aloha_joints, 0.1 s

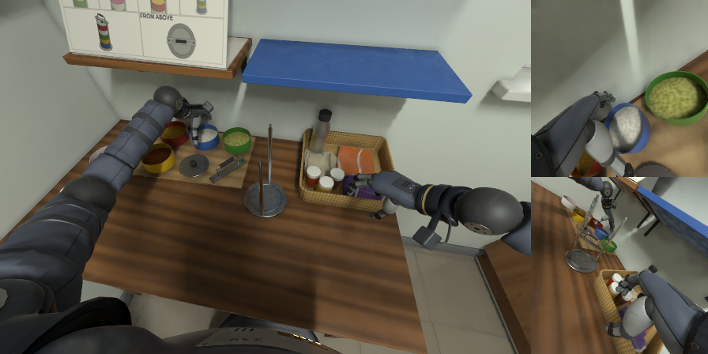R joints 60 80 -76 135 56 -33 24, 427 -196 148, 18 17 -97, 72 65 24, 59, tips 15 10 125, 24 84 126, 7 84 126, -10 40 66, -21 39 60. L joints 51 35 -36 68 40 -65 15, 704 331 85, 1 0 -100, -100 0 -1, 96, tips 15 28 114, 21 -121 114, 4 -122 115, -13 -123 111, -29 -120 90. Torso joints 693. Base. Head 8 52. Camera 125 10 597, 61 9 -79, 14 -99 0
[0.894, 0.608, -0.631, 1.184, 0.706, -1.130, 0.266, 1.00, 0.015, 0.028, 0.114, 0.021, -0.121, 0.114, 0.004, -0.122, 0.115, -0.013, -0.123, 0.111, -0.029, -0.120, 0.090, 1.040, 1.403, -1.332, 2.357, 0.985, -0.578, 0.420, 0.62, 0.015, 0.010, 0.125, 0.024, 0.084, 0.126, 0.007, 0.084, 0.126, -0.010, 0.040, 0.066, -0.021, 0.039, 0.060, 0.693, 0.000, 0.000, 0.000, 0.140, 0.908]

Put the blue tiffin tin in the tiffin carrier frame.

[0.952, 0.553, -0.642, 1.049, 0.711, -1.099, 0.208, 1.00, 0.015, 0.029, 0.114, 0.021, -0.122, 0.114, 0.004, -0.123, 0.115, -0.013, -0.123, 0.112, -0.029, -0.119, 0.091, 1.040, 1.402, -1.332, 2.357, 0.986, -0.578, 0.419, 0.62, 0.015, 0.010, 0.125, 0.024, 0.084, 0.126, 0.007, 0.084, 0.126, -0.010, 0.040, 0.067, -0.021, 0.040, 0.059, 0.693, 0.000, 0.000, 0.000, 0.142, 0.908]
